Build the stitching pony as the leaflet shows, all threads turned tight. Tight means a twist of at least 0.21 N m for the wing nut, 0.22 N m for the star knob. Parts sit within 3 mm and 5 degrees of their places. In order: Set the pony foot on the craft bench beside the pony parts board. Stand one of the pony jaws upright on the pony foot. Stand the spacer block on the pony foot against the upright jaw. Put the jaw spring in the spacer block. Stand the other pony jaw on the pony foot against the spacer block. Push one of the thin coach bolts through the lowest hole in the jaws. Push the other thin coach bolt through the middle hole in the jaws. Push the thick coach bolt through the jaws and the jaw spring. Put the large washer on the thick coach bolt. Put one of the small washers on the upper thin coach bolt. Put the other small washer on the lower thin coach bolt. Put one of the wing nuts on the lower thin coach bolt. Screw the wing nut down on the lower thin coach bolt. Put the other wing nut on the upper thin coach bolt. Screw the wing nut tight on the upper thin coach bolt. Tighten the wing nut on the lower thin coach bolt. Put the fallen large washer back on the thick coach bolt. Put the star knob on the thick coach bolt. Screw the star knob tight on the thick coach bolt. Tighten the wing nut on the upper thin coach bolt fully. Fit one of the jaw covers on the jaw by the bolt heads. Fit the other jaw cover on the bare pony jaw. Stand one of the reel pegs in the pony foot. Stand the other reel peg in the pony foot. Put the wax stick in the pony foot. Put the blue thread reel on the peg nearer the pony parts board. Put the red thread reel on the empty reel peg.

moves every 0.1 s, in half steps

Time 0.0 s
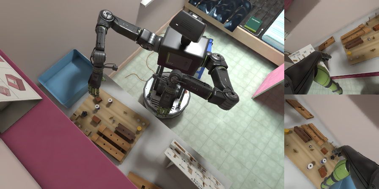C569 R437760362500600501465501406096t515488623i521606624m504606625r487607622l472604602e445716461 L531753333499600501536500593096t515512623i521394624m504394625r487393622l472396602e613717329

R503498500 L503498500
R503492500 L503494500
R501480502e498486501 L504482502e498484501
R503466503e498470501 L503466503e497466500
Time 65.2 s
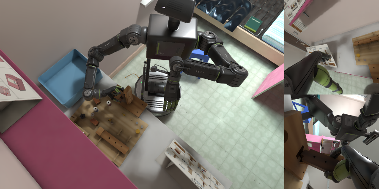C569 R469781355582539458554471579044t516517624i523575626m507575625r490543556l478541551e424760426 L534726332499600501510499599096t515512623i521394624m504394625r487393622l472396602e614690350

R501506502
R501504502t502540486
hold
R501500497
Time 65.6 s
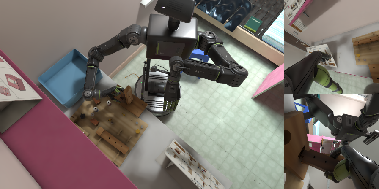C569 R469782354582539458554471579044t516517624i523575626m507575625r490543556l478541551e424761425 L534726332499600501510499599096t515512623i521394624m504394625r487393622l472396602e614690350

R498498496
R498496496
R498496496
R500496500496500502500
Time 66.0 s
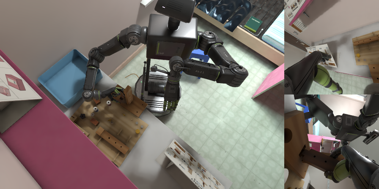C569 R469782353582539458554471579044t517517624i523576626m507575625r490543556l478541551e424761424 L534726332499600501510499599096t515512623i521394624m504394625r487393622l472396602e614690350

R503496505492500506500
R508496512486500509500
R512496516483500510500
R514496520484500512500
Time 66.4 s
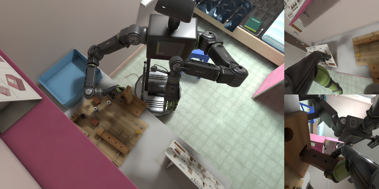C569 R470782356580540455555482581044t518517624i523576626m507575625r490543556l478541551e423760428 L534726332499600501510499599096t515512623i521394624m504394625r487393622l472396602e614690350

R514496520482500513500
R516498519482500513500t499540487e498498532
R514500520484500512500e502502532
R513502518486500509500e504504527
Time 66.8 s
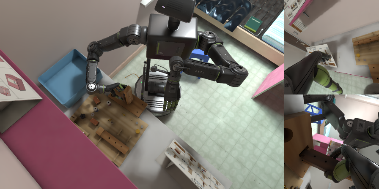C569 R473782360576541450556497583044t516517624i523576626m507575625r490543556l478541551e422758434 L534726332499600501510499599096t515512623i521394624m504394625r487393622l472396602e614690350

R509500514490500507500e504506518
R505500506
hold
hold
R504502505498500501500
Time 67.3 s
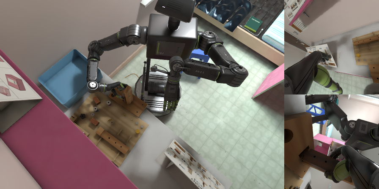C569 R474783361575542449556500583044t516517624i523576626m507575625r490543556l478541551e423759437 L534726332499600501510499599096t515512623i521394624m504394625r487393622l472396602e614690350

R508506507496500502500
R509506505
R508502498
R505500497498500501500
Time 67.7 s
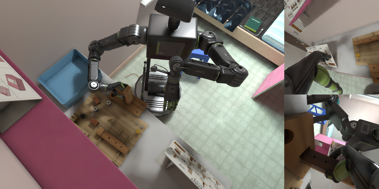C569 R475784361575541448556501583044t515517624i523576626m507575625r490543556l478541551e423760437 L534726332499600501510499599096t515512623i521394624m504394625r487393622l472396602e614690350

R504500500
R503502501
hold
R501500502
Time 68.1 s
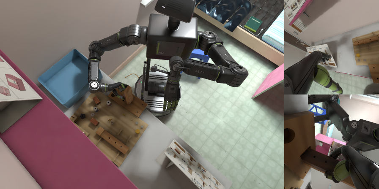C569 R475785361575541448557502582044t515517624i523576626m507575625r490543556l478541551e424761437 L534726332499600501510499599096t515512623i521394624m504394625r487393622l472396602e614690350

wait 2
Rt500531492i499484497m499485496
Rt500511498i500495499m500495499
Rt500499500i500501500m500501500
Rt500497500i500503500m500503500
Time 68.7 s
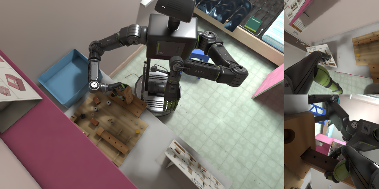C569 R475785361575541448557502582047t515515624i523577626m506577625r490543556l478541551e424761437 L534726332499600501510499599096t515512623i521394624m504394625r487393622l472396602e614690350

R503498501t500495500i500505500m500505500
Rt500488500i500513500m500513500r500498504l500500503
Rt500491500i500510500m500510500r500499504l500499503
Rt500496500i500504500m500505500r500498507l501498506
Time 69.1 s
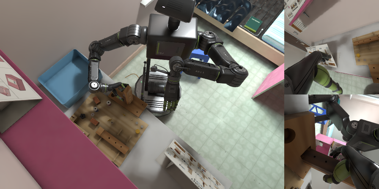C569 R475785361575541448557502582069t515505625i523588626m506588625r490541559l478541553e424761437 L534726332499600501510499599096t515512623i521394624m504394625r487393622l472396602e614690350

R500496504t500501500m500499500l500499503
R484486514t500502500r500500504
R467474524r500500502l500500502e500496522
R463466529r500500502e499496525
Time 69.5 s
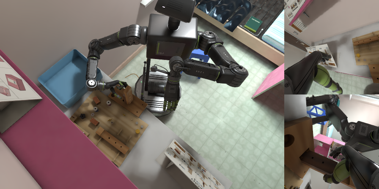C569 R470782364575541448557502582065t515507624i523587626m506587626r490541564l478540557e423759440 L534726332499600501510499599096t515512623i521394624m504394625r487393622l472396602e614689350

R468466526
R484476517r500500502l501500502
R496490506
hold
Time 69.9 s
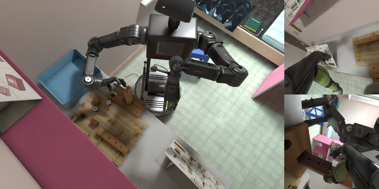C569 R467778367575541448557502582065t515507624i523587626m506587626r490541566l479540559e422758443 L534726332499600501510499599096t515512623i521394624m504394625r487393622l472396602e614690350

hold
hold
Rt500498500i499503500m499495498
Rt500493500i497509500m499478490
Rt500486500i494515499m499464472
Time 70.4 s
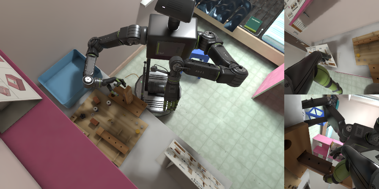C569 R467778367575541448556502582065t515505625i522590626m506579623r490541566l479540559e422758443 L534726332499600501510499599096t515512623i521394624m504394625r487393622l472396602e614690350

Rt500484499i494514499m500465460
Rt500488498i495510498m502479461
hold
Rm500499491
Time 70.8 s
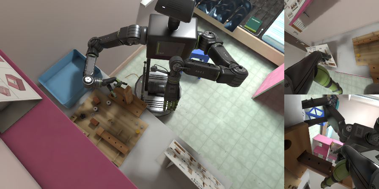C569 R467778367575541448556502582071t515489623i516605624m506544578r490541566l479540559e422758443 L534726332499600501510499599096t515512623i521394624m504394625r487393622l472396602e614690350

Rm500500497
R503494501502502499500t500510501i499494501
R504482503506508495500t500517502i499489502
R504468505511514490500t500516501i500487501
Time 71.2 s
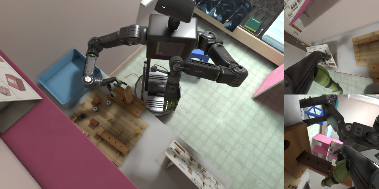C569 R467777367574541447559499581060t515497624i515599625m506544575r490541566l479540559e422757444 L534726332499600501510499599096t515512623i521394624m504394625r487393622l472396602e614690350

R504458505514520487500t500512500i500487500
R504452505516524483500t500511500i500489500
R504450505518526483500t500514500i500488500e519522526
R504452503520526482500t500513500i500488500
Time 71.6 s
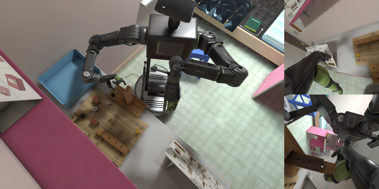C569 R467767367569540439570483569037t515513625i515584626m506544575r490541566l479540559e424759449 L534726332499600501510499599096t515512623i521394624m504394625r487393622l472396602e614690350

R504458503519526480500t500510500i500489500
R501460502520526482500t500509500i500488500
R501464502518526483500t500501499i500495499m500500499r500500499
R500468500518526482500t501515496i502483496m500500497r500500497l500500498
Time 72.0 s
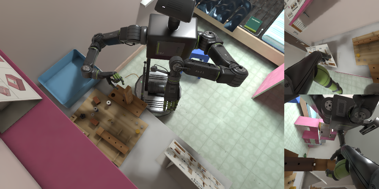C569 R467759366562541433579464550018t515524624i515570625m506543574r490541566l479540559e427761455 L534726332499600501510499599096t515512623i521394624m504394625r487393622l472396602e614690350

R500470500520524482500t500503499i500495499m500500499r500499500l500499500e511502528
R499472498520524482500t501515496i502484496m500500499r500500498l500500499e508496527
R499476498520524482500t500495502i499505502m500500502r500500501l500500501
R499478498520524482500t501506499i501494499m500501500r500500499l501500500
